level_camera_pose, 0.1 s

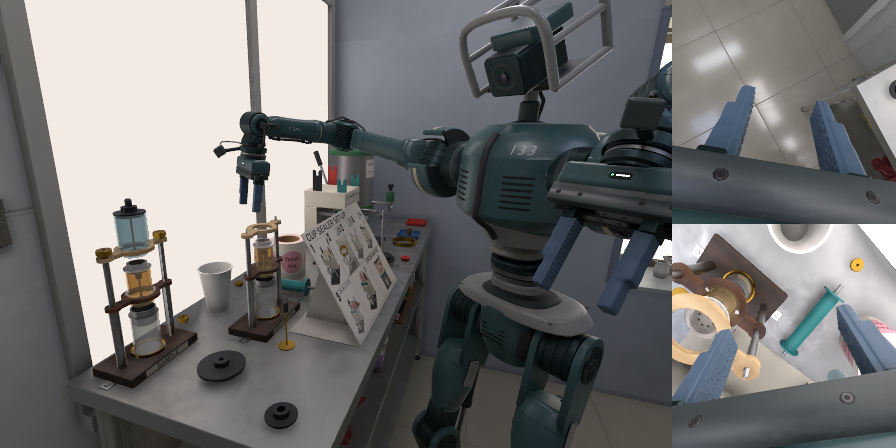R -232 202 977, -12 99 -2, -56 -5 83, 84. L 224 143 317, -50 81 -29, -50 0 87, 48. Base. Camera 508, 0 26 97, 100 0 0
R442551494488599498444495583084 L556536329450581471450500587048 B500500500

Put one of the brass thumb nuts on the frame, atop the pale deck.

R437553502483599499458494591084
